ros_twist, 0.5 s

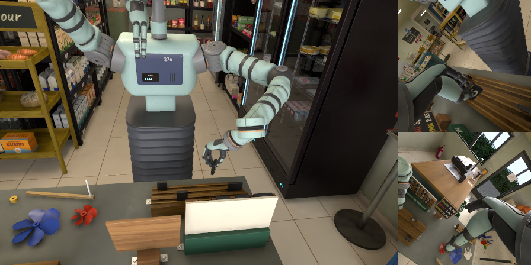R 404 -40 540, 0 0 -100, 100 0 0, 81, tips 13 -10 103, 18 89 104, 3 90 105. L 453 174 183, -1 0 -100, 52 86 -1, 5, tips 13 -30 104, 18 -48 105, 3 -47 105. Base. Camera 1074 8 701, -83 14 -53, 14 99 5

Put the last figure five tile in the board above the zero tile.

right_twist: {linear: {x: -0.001, y: 0.000, z: 0.000}, angular: {x: 0.00, y: 0.00, z: 0.00}}
right_gripper: {position: 0.081}
right_thumb: {thumb_x: 0.000, thumb_y: 0.000, thumb_z: 0.000}
right_index: {index_x: 0.000, index_y: 0.000, index_z: 0.000}
right_middle: {middle_x: 0.000, middle_y: 0.000, middle_z: 0.000}
left_twist: {linear: {x: 0.101, y: -0.041, z: 0.058}, angular: {x: -0.02, y: 0.00, z: 1.45}}
left_gripper: {position: 0.000}
left_thumb: {thumb_x: 0.000, thumb_y: 0.000, thumb_z: 0.000}
left_index: {index_x: 0.000, index_y: 0.000, index_z: 0.000}
left_middle: {middle_x: 0.000, middle_y: 0.000, middle_z: 0.000}
cmd_vel: {linear: {x: 0.000, y: 0.000}, angular: {z: 0.000}}
